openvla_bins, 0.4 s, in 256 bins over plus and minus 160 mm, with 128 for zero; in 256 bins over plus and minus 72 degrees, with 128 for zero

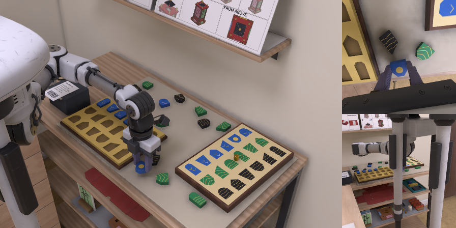R -87 154 1236, -1 80 60, 77 39 -50, 37. Base. Camera 1722, 1 -79 -61

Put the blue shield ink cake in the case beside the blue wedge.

125 87 166 128 130 130 72 128 128 128
